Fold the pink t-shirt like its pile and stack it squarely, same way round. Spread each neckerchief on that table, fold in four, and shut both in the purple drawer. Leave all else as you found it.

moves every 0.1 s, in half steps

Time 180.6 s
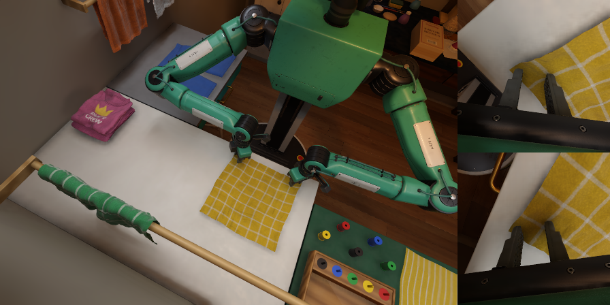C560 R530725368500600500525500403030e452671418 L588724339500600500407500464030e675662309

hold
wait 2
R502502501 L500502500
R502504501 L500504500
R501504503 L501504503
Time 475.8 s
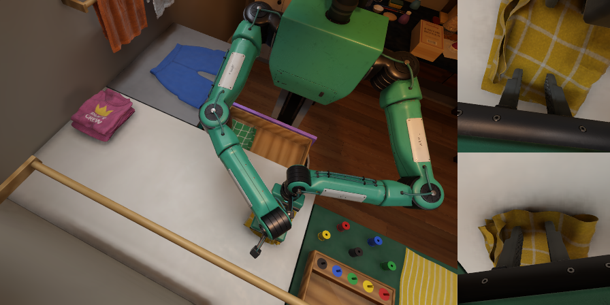C560 R551724292509599509409504542031e504658369 L567723309496598480409504541030e661664312

R501500503 L499500502
hold
hold
hold
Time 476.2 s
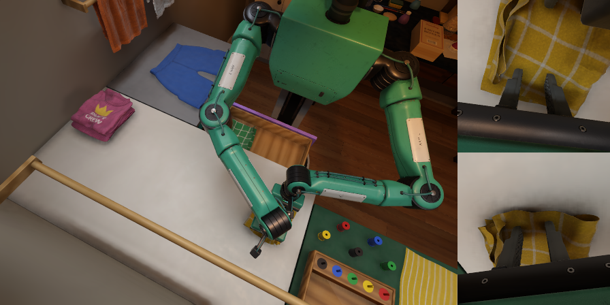C560 R551725292509599509409504542031e504658369 L567723309496598480409504541030e661664312

R504498500500500500521 L504498500500500500519
R514498496 L513498498
R515498497 L514498496
R510498498
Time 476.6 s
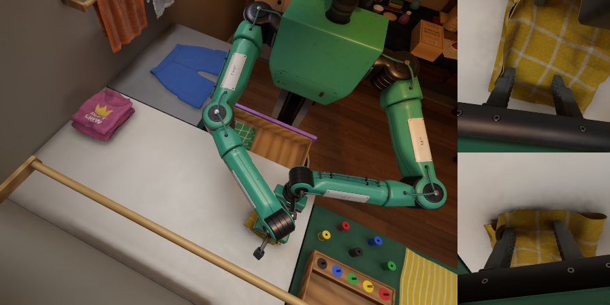C560 R554725291508599509409504542052e506658368 L570723308495598480409504541049e664664312

hold
hold
hold
hold
hold
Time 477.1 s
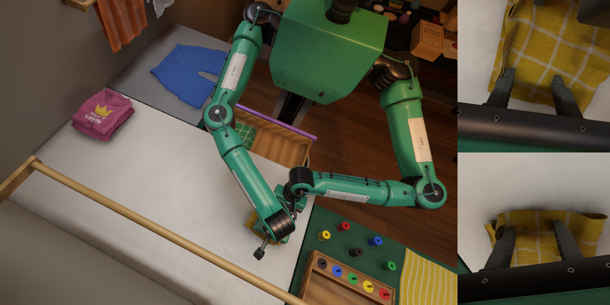C560 R554725291508599509409504542052e507658368 L569723308495598480409504541049e664664312

R504496502500500500521 L504500500500500500520
R513496498 L514500496
R516498495 L514500494
L508500498
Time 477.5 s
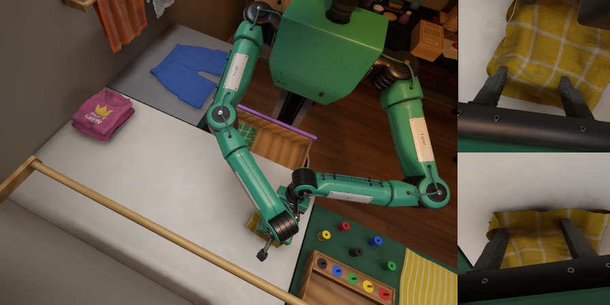C560 R556725290508599509409504542073e509658367 L572723307495598480409504541069e666664312

hold
hold
hold
hold
hold
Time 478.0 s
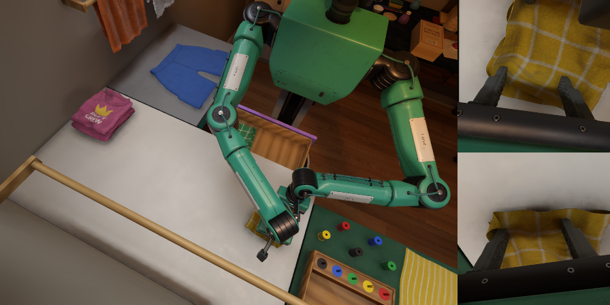C560 R556725290508599509409504542073e509658367 L572723307495598481409504541069e666664312

R504498500500500500521 L504500500500500500520
R514498496 L513500498
R515498497 L514500496
R507498499 L508500498
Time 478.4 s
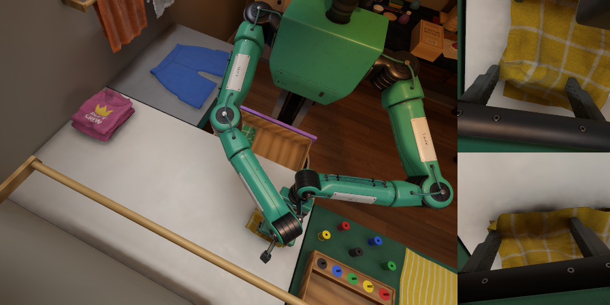C560 R559725289508599510409503542094e512657366 L574723306495598481409503541090e668663312

hold
hold
hold
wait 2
R498490504 L499492502
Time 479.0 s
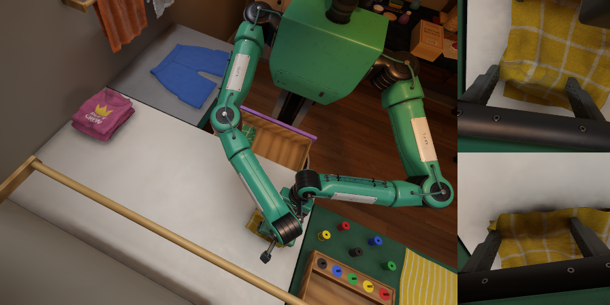C560 R558725289508599510409503542094e512657366 L574723306495598481409503541089e669663312

R498482504 L500484504
R498476504 L500478504
R498472504 L500476504
R498472504 L500474504
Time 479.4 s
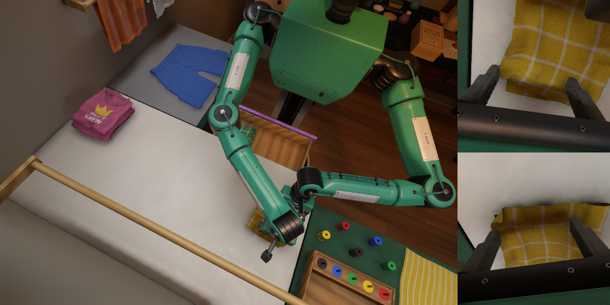C560 R558720289508599509409504542094e511655366 L574719307495598481409504542089e669662312

R497474505 L500474504
R497476505 L500478504
R496480503 L500482504
R498488504 L501488503
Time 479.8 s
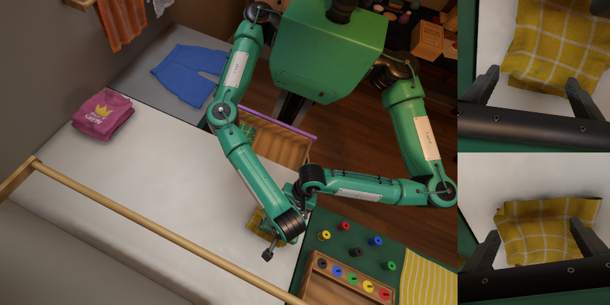C560 R558715289508599510409504542094e509653366 L574715307495598481409504541089e669660311

R498494504
hold
hold
R490490506498500499467 L498498504500508500460
R480484512 L498496504500514500460
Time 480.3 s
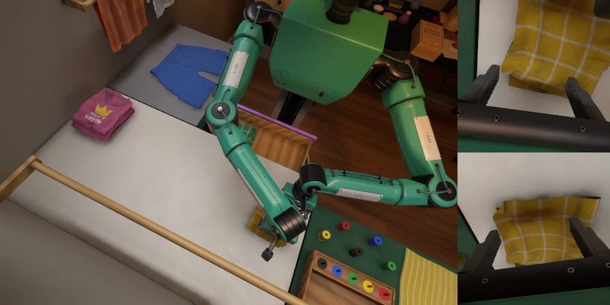C560 R557715289508599509409504542085e508653366 L574715307495598481410504544088e669660311

R472480514 L498494504501518498460
R468478517498500499500 L497492505503520499474
R467476519497500501500 L498494504503520499500
R462478520497500501500 L500494504503522499500
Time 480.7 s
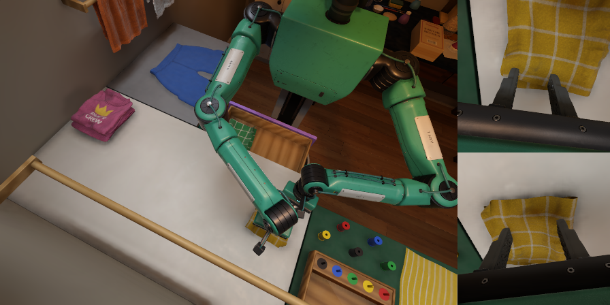C560 R551711292509599508409505542061e499651369 L574714307493598483416503555040e670659311

R458476523497500501500 L500494504503524499500e504488497
R456476524497500501500 L497494505503526499500
R452476526497500501500 L497496505503526499500
R446476528497500501500 L497496505501528498500
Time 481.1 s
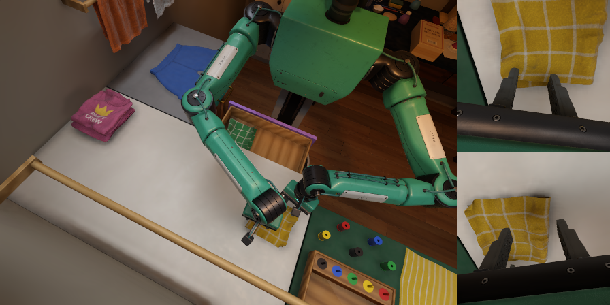C560 R541706297508600505409505542061e489649374 L574713308491599487430503571040e671657311

R441474534495500502500 L497496505501528498500
R439476542495500502500 L497496505504530497500
R435476549495500502500 L497496505502530496500
R434476556494500503500 L497496505502530496500
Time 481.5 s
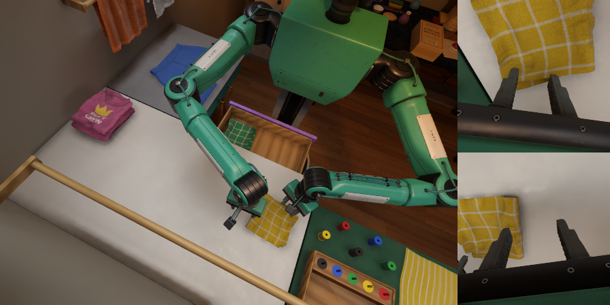C560 R528701305506600501409505542061e475647384 L573712309490599491447503585040e671656311

R432476559494502503500 L499498506502532496500
R433476562494502503500 L499498506502532496500
R436478561494500503500 L497498505502530496500
R438480560494500503500 L497498505502532496500
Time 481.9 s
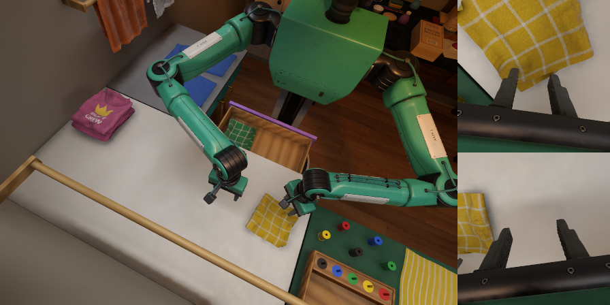C560 R515696317504600496410505542061e460645399 L573712309491599494466502594040e670655310

R445482557496500503500 L499500506500534496500e488492496
R451484553496500503500 L500502504500534496500
R456486549 L498502504502534496500
R459486546497500501500 L498504504502534496500
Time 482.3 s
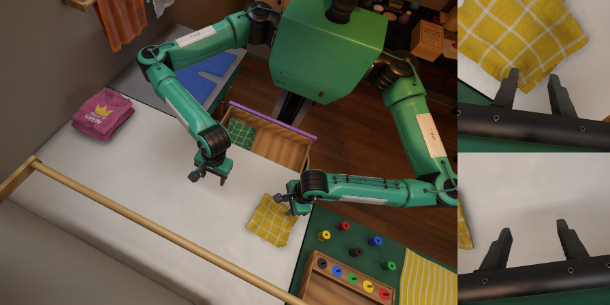C560 R502693329502600492409505542061e451644412 L572713310493600498495502600040e668653309

R462486546497500501500 L498504504499534497500
R467488546497500501500 L499504506499534497500
R471490541499500502500 L499504506500532496500
R473490538499500502500 L500504504500532496500e484492496
